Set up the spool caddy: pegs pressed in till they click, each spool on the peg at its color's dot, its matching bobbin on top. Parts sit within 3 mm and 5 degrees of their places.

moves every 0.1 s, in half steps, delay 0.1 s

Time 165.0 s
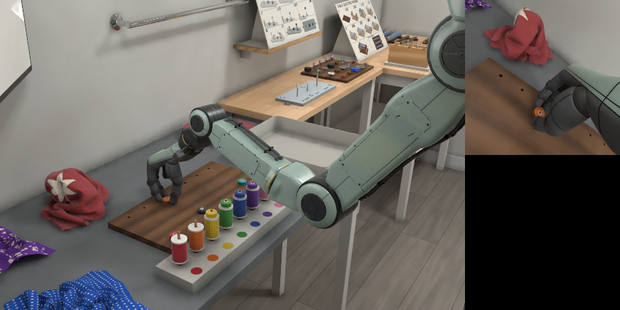C525 R458669550500600500418500557020t520535649i531572651m509575650r487549580e547631481

Rm500495500
Rt500504499i500497499m500499500
Rt500508499i500494499m500499499r500500499
R503504499t501513498i499493499m499498498r500500496
R506490491t501514497i499493498m499496498
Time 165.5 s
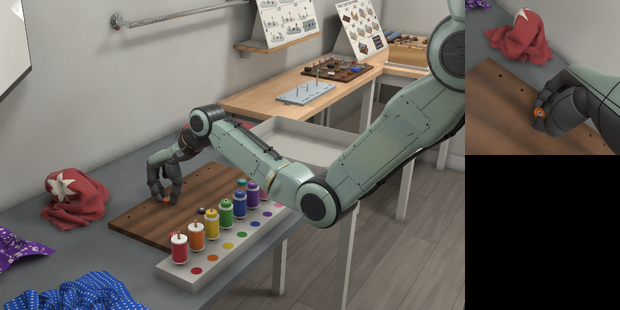C525 R458669550500600500418500557017t519535649i531570650m508572650r487549578e547631481

R509474478r500500496
R519458452m500495498r500500497
R531450428r500500497
R536452413i498493498r500501497
R538458410
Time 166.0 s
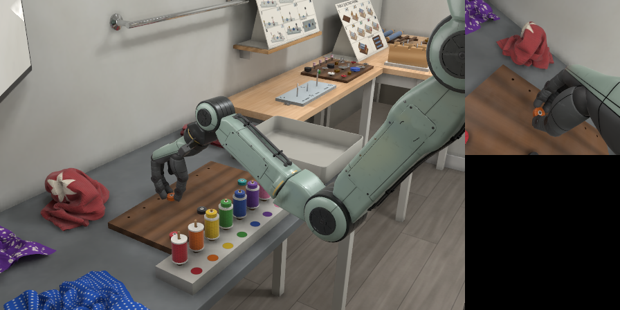C525 R464658535499600501418499557016t519536649i532570651m508572650r487549572e553636472

R539460408t502512497r500501497
R539460406
R539460406r500501497
R539462406
R539466408
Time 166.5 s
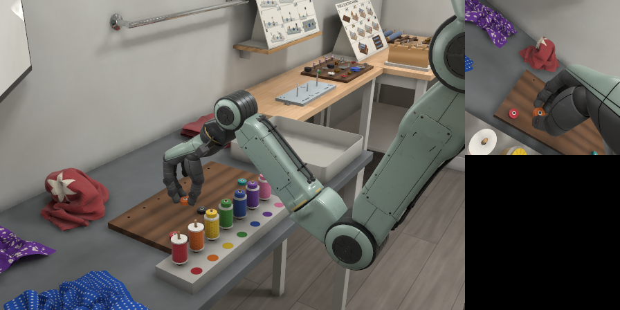C525 R474648512499600501418499557016t519536649i531570651m508572650r487550569e559642462

R538470410r500501499
R530484430
R519500452
R510506476
R502502494
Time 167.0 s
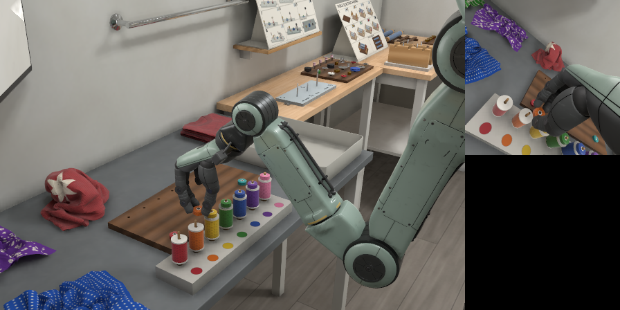C525 R482643493500600501418499557016t519536649i531570651m508572650r487552567e567645453

hold
hold
R493502491
R486506481
R491508486
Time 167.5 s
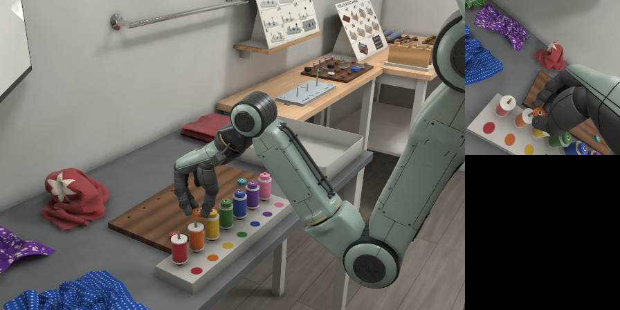C525 R481644492500600500418500557016t519536649i531570651m508572650r487552567e566645453

R497506497
R500506500
R500508500t503512497i498492497
R500510500
R500510500
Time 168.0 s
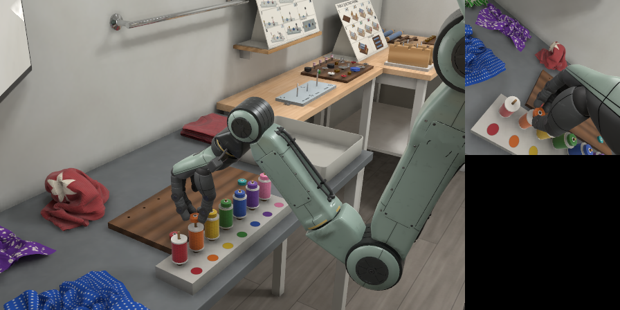C525 R480646491500600500418500557016t520536649i531570650m508572649r487552567e567645452

R500506500
R500502500
hold
hold
R500512500
R500522500
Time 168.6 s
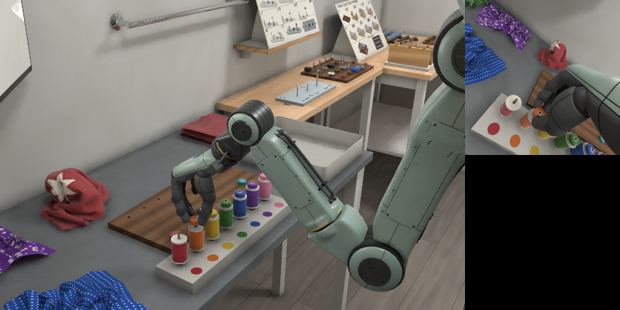C525 R480647491500600500418500557016t520536649i531570650m508571649r487552567e568645451

R500516500
hold
hold
Rt501509498i499494498m500497499
R502500501t500503499i500498499m500499499
Rt500499500i500501500m500501500
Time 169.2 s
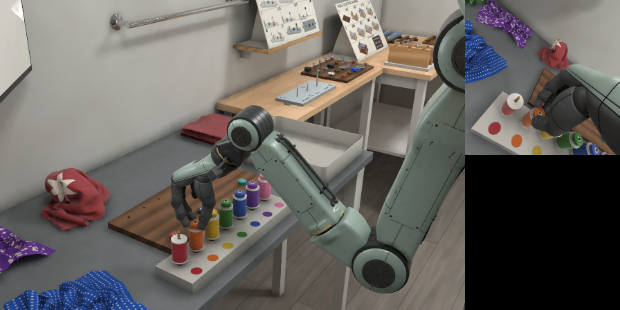C525 R480650491500600500418500557016t520536649i531570650m508572649r487552567e569646451

R500500500
R500498500i500501500m500501500
R500494500t500499500i500501500m500501500
R497476503500492500500t500497500i500503500m500503500
R492462510500482500500t500494500i499508500m500507500r500499503
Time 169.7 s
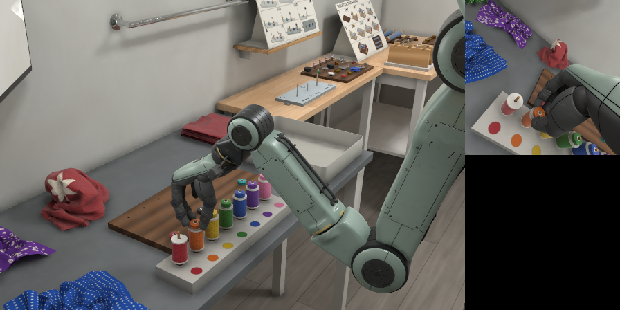C525 R480649491500600500417500556020t519534649i531572650m508574650r487552567e568645452

R477478532500478500500t500493499i500512499m500510500r500499506
R462506552500476500500t500496499i500509499r500499506
R457534558500476500500t500499500i500504500r500499507
R462554554500478500500t500501500r500499506
R468566543499478502500r500499505
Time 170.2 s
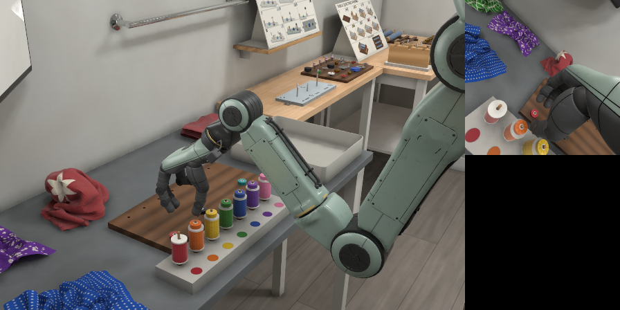C525 R472649502501600500407501537038t519527649i531584650m508584650r487550576e560642460

R475566535501478503500
R485554522501478503500r500499501
R492538510501480503500
R499520504501488503500
hold
